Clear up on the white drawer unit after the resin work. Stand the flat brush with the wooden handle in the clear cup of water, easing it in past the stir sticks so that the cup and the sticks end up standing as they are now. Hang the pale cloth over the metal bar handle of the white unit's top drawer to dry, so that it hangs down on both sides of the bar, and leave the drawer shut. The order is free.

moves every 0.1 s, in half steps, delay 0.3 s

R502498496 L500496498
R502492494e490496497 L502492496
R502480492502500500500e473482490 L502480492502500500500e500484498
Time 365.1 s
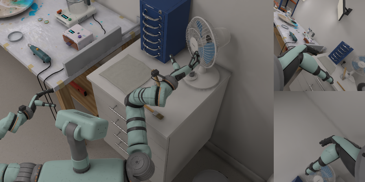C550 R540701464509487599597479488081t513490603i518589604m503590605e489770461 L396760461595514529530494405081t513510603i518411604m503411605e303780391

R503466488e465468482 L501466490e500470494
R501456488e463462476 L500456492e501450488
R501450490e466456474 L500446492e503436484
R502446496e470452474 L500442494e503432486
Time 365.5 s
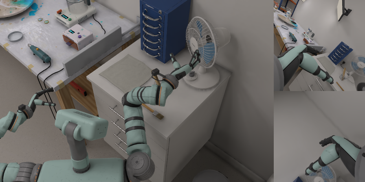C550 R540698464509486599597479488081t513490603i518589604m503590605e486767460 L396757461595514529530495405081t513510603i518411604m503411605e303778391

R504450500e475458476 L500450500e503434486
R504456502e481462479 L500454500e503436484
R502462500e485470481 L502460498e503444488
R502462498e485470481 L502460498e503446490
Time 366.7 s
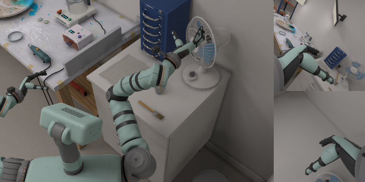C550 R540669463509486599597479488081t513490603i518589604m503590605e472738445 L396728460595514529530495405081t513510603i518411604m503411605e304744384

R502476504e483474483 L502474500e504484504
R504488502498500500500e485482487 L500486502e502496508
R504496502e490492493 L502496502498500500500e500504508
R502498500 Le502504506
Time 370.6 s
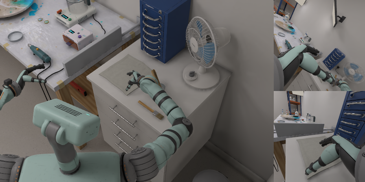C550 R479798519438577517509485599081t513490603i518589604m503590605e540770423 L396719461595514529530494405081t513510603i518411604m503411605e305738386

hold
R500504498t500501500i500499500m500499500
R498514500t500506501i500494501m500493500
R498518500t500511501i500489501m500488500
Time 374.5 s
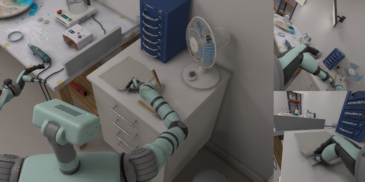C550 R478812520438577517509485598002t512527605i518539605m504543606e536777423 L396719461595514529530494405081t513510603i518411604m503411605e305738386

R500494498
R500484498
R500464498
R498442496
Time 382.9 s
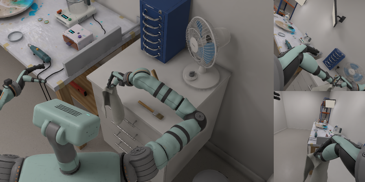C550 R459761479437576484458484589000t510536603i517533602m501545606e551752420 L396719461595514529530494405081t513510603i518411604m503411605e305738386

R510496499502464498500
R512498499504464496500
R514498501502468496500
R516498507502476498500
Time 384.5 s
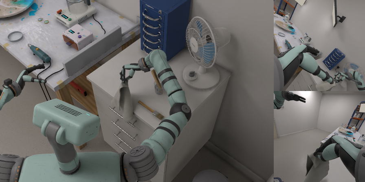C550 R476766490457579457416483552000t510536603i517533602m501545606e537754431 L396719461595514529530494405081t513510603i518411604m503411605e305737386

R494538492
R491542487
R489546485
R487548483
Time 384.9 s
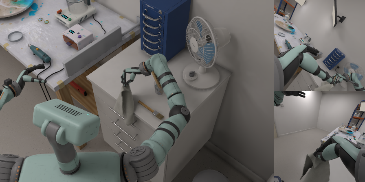C550 R476773490457579457416483552000t510536603i517533602m501545606e537758431 L396719461595514529530494405081t513510603i518411604m503411605e305737386

R487550485
R491554489
R494556496
R498558500
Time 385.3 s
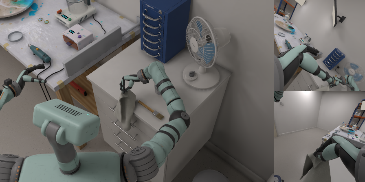C550 R474784488457580457416483552000t510536603i517533602m501545606e537765428 L396719461595514529530494405081t513510603i518411604m503411605e305737386

R498558502
R490550493502508500500
R483542483502518500500
R475534474502528500500
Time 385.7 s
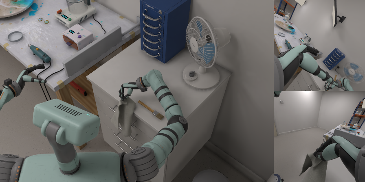C550 R472797487457579457416483552000t510536603i517533602m501545606e535772427 L396719461595514529530494405081t513510603i518411604m503411605e305737386

R468530468504534500500
R466532466504536502500e529530452
R464540468504536502500
R462548470504536502500
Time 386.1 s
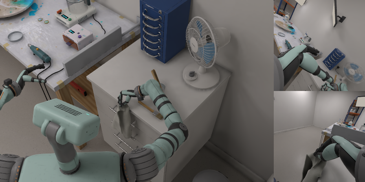C550 R468808485452580464424483562000t510536603i517533602m501546606e537779421 L396719462595514529530494405081t513510603i518411604m503411605e305737386

R462554472502536502500
R462556470502536502500
R464552472504532502500
R477530483504520502500i497484489
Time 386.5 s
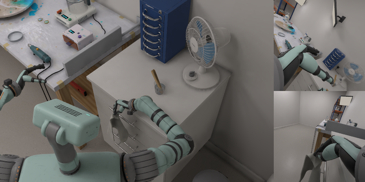C550 R458819478443580482447480582000t510537603i517533602m501546606e542788409 L396719461595514529530494405081t513510603i518411604m503411605e305738386

hold
hold
hold
R502498498
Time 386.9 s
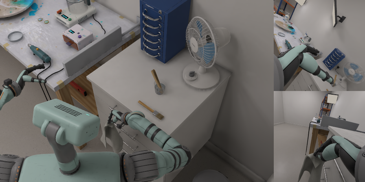C550 R452828474439579495463478590000t510537603i517532602m501546607e539795402 L396719461595514529530494405081t513510603i518411604m503411605e305738386

hold
hold
R502498498
hold
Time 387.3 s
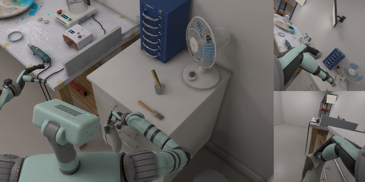C550 R452828474439579495464478590000t510537603i517533602m501546607e538796402 L396720462595514529530494405081t513510603i518411604m503411605e305738386

hold
hold
hold
hold
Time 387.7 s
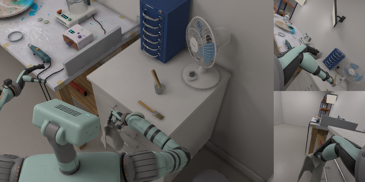C550 R452829474439579495464478590000t510537603i517533602m501546607e539796402 L396719461595514529530494405081t513510603i518411604m503411605e305738386

hold
hold
hold
hold
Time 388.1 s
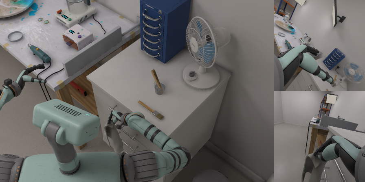C550 R452829474440579495464478590000t510537603i517533602m501546607e539796402 L396719461595514529530494405081t513510603i518411604m503411605e305738386

hold
hold
hold
hold
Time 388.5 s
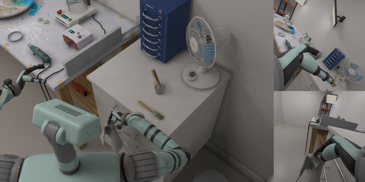C550 R452829474440580495464478590000t510537603i517533602m501546607e539796402 L396719461595514529530494405081t513510603i518411604m503411605e305738386

hold
hold
hold
hold
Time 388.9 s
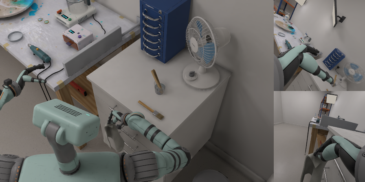C550 R452829474440580495464478590000t510537603i517533602m501546607e539796402 L396719461595514529530494405081t513510603i518411604m503411605e305738386

hold
hold
hold
hold
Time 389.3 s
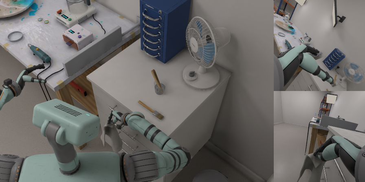C550 R452829474440580495463478590000t510537603i517533602m501547607e539796402 L396719461595514529530494405081t513510603i518411604m503411605e305738386

hold
hold
hold
hold
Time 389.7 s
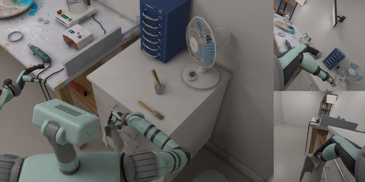C550 R452829474440580495464478590000t510537603i517533602m501547607e539796402 L396719461595514529530494405081t513510603i518411604m503411605e305738386

hold
hold
hold
hold
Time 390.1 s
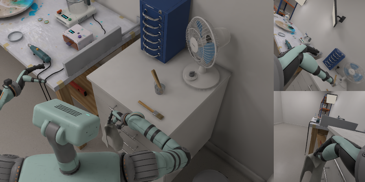C550 R452829474440579495464478590000t510537603i517532602m501547607e539796402 L396719461595514529530494405081t513510603i518411604m503411605e305738386

hold
hold
hold
hold
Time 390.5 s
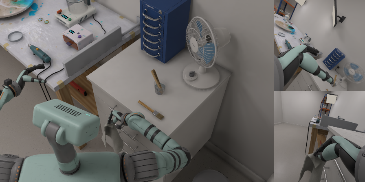C550 R452829474440580495464478590000t510537603i517532602m501547607e539796402 L396719461595514529530494405081t513510603i518411604m503411605e305738386

hold
hold
hold
hold
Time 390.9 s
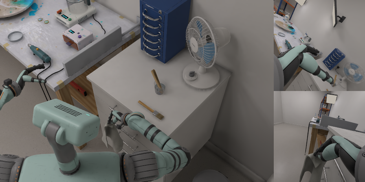C550 R452829474440580495464478590000t510537603i517532602m501547607e539796402 L396719461595514529530494405081t513510603i518411604m503411605e305738386

hold
hold
hold
hold
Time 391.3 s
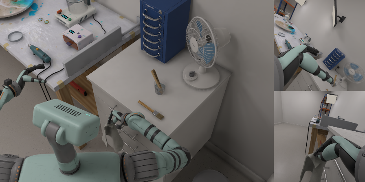C550 R452829474440579495464478590000t510537603i517532602m501547607e539796402 L396719461595514529530494405081t513510603i518411604m503411605e305738386

hold
hold
hold
hold
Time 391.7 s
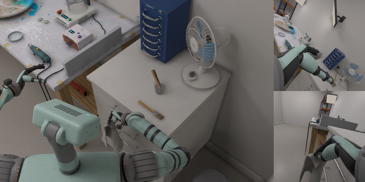C550 R452829474440580495464478590000t510537603i517532602m501547607e539796402 L396719461595514529530494405081t513510603i518411604m503411605e305738386

hold
R502454500498488502500
R504412502496478502500e527440546
R506396502496474502500e525436548
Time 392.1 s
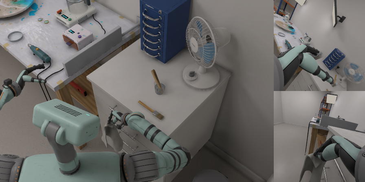C550 R452829474440580495464478590000t510537603i517532601m501547607e539796402 L396719461595514529530494405081t513510603i518411604m503411605e305738386

R506396502496472504500e517438545
R506396502496472504500e509442543
R504394502496472504500
R504394500496472504500
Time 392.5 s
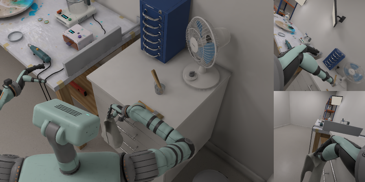C550 R453814474440579486452479585000t510537603i517532601m501547607e543786409 L396720461595514529530494405081t513510603i518411604m503411605e305738386

R506394502496472502500
R508398504496476502500
R510404507496480502500
R515412509498488502500
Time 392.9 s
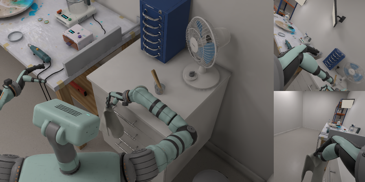C550 R454792475443577471436480574000t510537603i517532601m501546607e545774418 L396719461595514529530494405081t513510603i518411604m503411605e305738386

R519418511500494502500
R521428513
R523438517
R527452522
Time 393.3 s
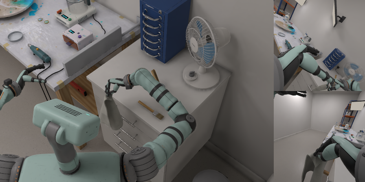C550 R457771476447576462426481565000t510538603i517532602m501546607e543762425 L396720462595514529530494405081t513510603i518411604m503411605e305738386

R531466524
R530478528
R532490530
R530496530
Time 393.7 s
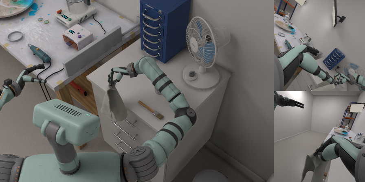C550 R462758481447575461426481564000t510538603i517532602m501546607e543755427 L396719461595514529530494405081t513510603i518411604m503411605e305738386

R528498528
R525502524
R523506519
R521510517
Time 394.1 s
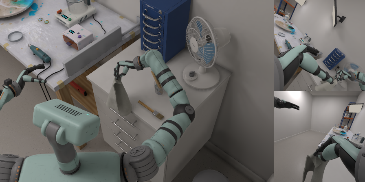C550 R469755488447575461426481564000t510538603i517532602m501546607e541752429 L396719461595514529530494405081t513510603i518411604m503411605e305738386

R517510515
R510504507
hold
hold
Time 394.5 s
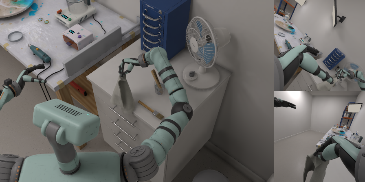C550 R474757493447575461426481564000t510538603i517532602m501546607e539752431 L396719461595514529530494405081t513510603i518411604m503411605e305737386

hold
R500498498
hold
R500496498
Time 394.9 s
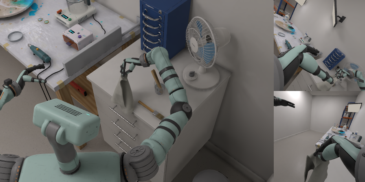C550 R475758494447575461426481564000t510538603i517532601m501546607e538752431 L396719461595514529530494405081t513510603i518411604m503411605e305737386

R500484502
R500470508
R499464512
R499470512e473488518
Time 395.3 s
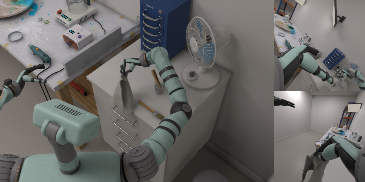C550 R475758494447575461426481564000t510538603i517532601m501546607e538752431 L396719461595514529530494405081t513510603i518411604m503411605e305737386

R499480512e473496516
R497492510
R498504506
R498512502
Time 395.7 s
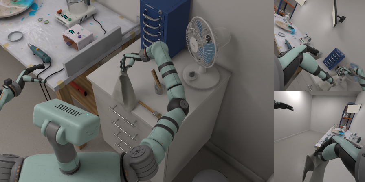C550 R475752497447575461426481564000t510538603i517532601m501546607e534748434 L396719461595514529530494405081t513510603i518411604m503411605e305737386

R496520498
R494526496
R494530492
R495532490
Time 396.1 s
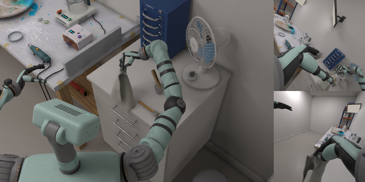C550 R474753499447575461426481564000t510538603i517532601m501546607e532749436 L396719462595514529530494405081t513510603i518411604m503411605e305737386

R493532490
R491532487
R491532487
R491532485
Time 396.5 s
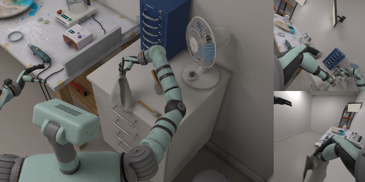C550 R473761498447575461426481564000t510538602i517532601m501546607e533755434 L396719461595514529530494405081t513510603i518411604m503411605e305737386

R491534485
R491532485
R493520490500498500500
hold
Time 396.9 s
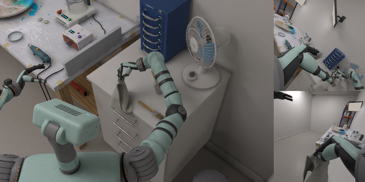C550 R471768496447575461426481564000t510538602i517532601m501546607e534759432 L396719461595514529530494405081t513510603i518411604m503411605e305737386

hold
hold
hold
R500500496
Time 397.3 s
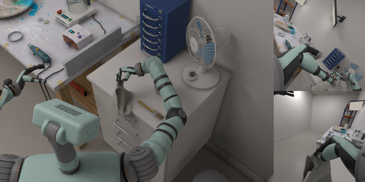C550 R469773494447575461425481564000t510538602i517532601m501546607e534762431 L396719461595514529530494405081t513510603i518411604m503411605e305737386

R500516494
R499536490
R499544488
R499546488
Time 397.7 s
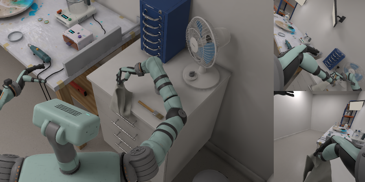C550 R469773494447575461425481564000t510538602i517532601m501546607e534762431 L396719461595514529530494405081t513510603i518411604m503411605e305737386

R501548490
R502550492
R502550494
R504552494
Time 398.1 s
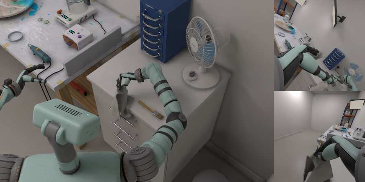C550 R469783493447575461425481564000t510538602i517532601m501546607e534768429 L396719461595514529530494405081t513510603i518411604m503411605e305737386

R504552494
R502552494500502500500
R495546486500510498500
R485538475502518498500
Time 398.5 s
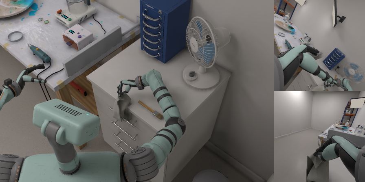C550 R469795492447575461425481564000t510538602i517532601m501546607e533774426 L396719461595514529530494405081t513510603i518411604m503411605e305737386

R474534464504526498500
R468532458504530498500e531532450
R466536458504532500500e525530451
R468544462502530500500
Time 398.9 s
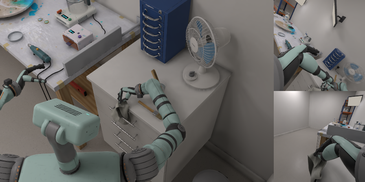C550 R468806489445576465430481569000t510538602i517532601m501547607e534781421 L396720462595514529530494405081t513510603i518411604m503411605e305737386

R468548464502530500500m504483491
R468552466504530500500
R468552466504528500500
R472550466504526498500
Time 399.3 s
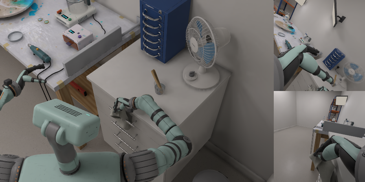C550 R460815481439577480448480583000t509538602i517532601m501547607e540788410 L396719461595514529530494405081t513510603i518411604m503411605e305737386

R483528479504516498500
Rt508529482
R500500498500502500500
hold
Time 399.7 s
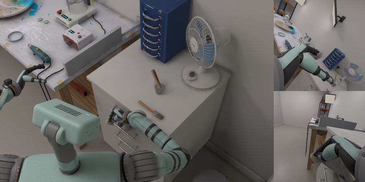C550 R453827474437578496467478592000t510538602i517532601m501547607e537798400 L396719461595514529530494405081t513510603i518411604m503411605e305738386

hold
hold
hold
hold
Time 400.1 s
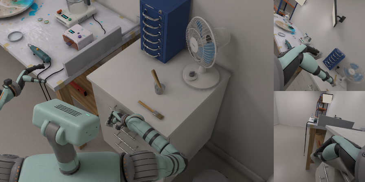C550 R452829474437578498470478593000t509538602i517532601m501547607e536800398 L396720462595514529530494405081t513510603i518411604m503411605e305738386

hold
hold
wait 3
R498518494500512500500
R495538490502526500500
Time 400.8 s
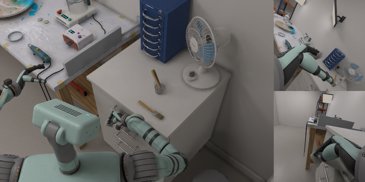C550 R452829474437578498470478593000t509538602i517532601m501547607e536800398 L396719461595514529530494405081t513510603i518411604m503411605e305738386

R493544488504532500500
R493544488504532500500
R495546490504534500500
R498548494504534500500
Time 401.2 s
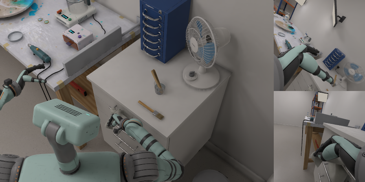C550 R451836473437577509484477596000t509538602i517532601m501547607e528809388 L396719461595514529530494405081t513510603i518411604m503411605e305738386

R504554500504534500500
R510556505504534500500m503482490
R512558507504532500500
R512558507502530500500
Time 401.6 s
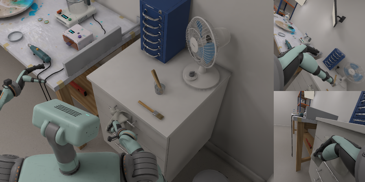C550 R451847473441577526508474596000t509539602i517531601m501548608e510817374 L396719461595514529530494405081t513510603i518411604m503411605e305738386

R508534504500520500500
R504510500
R502500498
hold
